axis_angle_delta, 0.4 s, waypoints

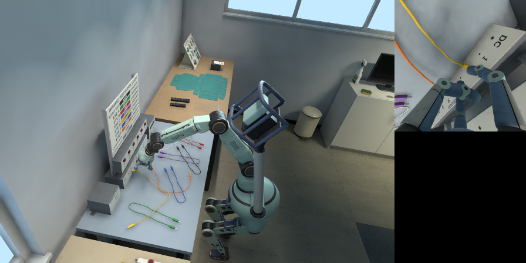R 618 117 81, 43 -1 -90, 90 4 43, 33, tips 0 27 107, 20 12 147, -20 11 147. Base. Camera 212 1174 1236, 6 -79 -61, -98 -16 10

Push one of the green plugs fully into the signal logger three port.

position: -5.7 4.2 1.0; rotation: -0.33 0.27 0.91 28.8; gripper: 3.2; thumb: 0.0 0.0 0.0; index: 0.0 0.0 0.0; middle: 0.0 0.0 0.0
base: 0.0 0.0 0.0
